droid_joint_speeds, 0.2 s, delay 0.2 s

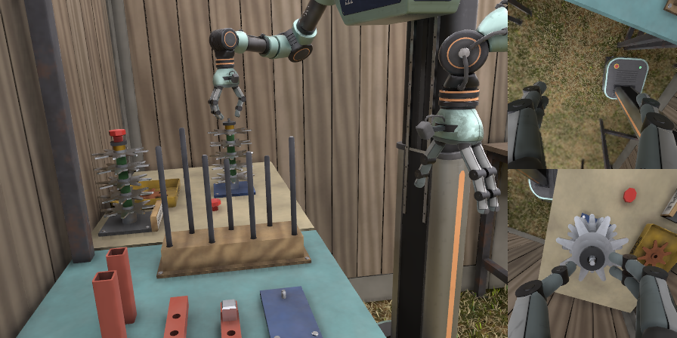R joints -10 53 116 52 -97 12, 371 -404 269, 0 -1 -100, 99 16 0, 48, tips 0 -33 145, 12 32 147, -12 33 147. L joints -53 69 131 39 -62 134, 203 362 188, 0 0 -100, 0 -100 0, 126, tips 0 75 145, 12 -74 147, -12 -74 147. Torso joints 932. Base. Camera 755 866 422, -33 -91 -25, -93 35 -5

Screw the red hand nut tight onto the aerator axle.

[0.37, -0.47, -0.11, -0.44, -0.37, -1.34, 0.59, 0.000, 0.000, 0.000, 0.000, 0.000, 0.000, 0.000, 0.000, 0.000, -0.01, 0.01, 0.00, 0.00, 0.01, 0.01, 0.00, 0.000, 0.000, 0.000, 0.000, 0.000, 0.000, 0.000, 0.000, 0.000, 0.000, 0.000, 0.000, 0.00]
